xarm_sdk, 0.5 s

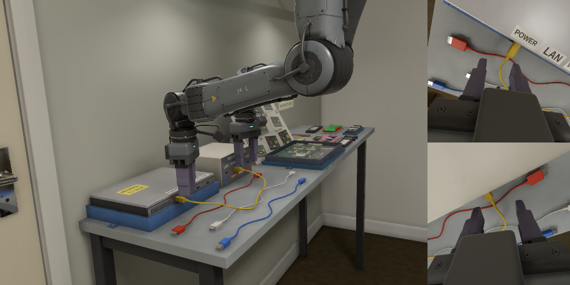R 376 -131 80, 0 0 -100, -29 -96 0, 52. L 372 198 81, 0 0 -100, 33 -95 0, 38. Base. Camera -188 931 374, 53 -82 -19, -84 -53 -6
right.set_servo_cartesian([376.0, -130.8, 79.8, -179.9, 0.0, -16.8])
right.set_gripper_position(470)
left.set_servo_cartesian([372.1, 197.8, 80.8, -179.9, 0.1, 19.0])
left.set_gripper_position(344)
base.move(0.0, 0.0, 0.0)

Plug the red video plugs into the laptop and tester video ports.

right.set_servo_cartesian([369.2, -159.0, 84.2, -179.8, 0.1, -45.1])
left.set_servo_cartesian([361.3, 225.5, 84.0, -180.1, 0.1, 49.2])
base.move(0.2, 0.0, 0.0)
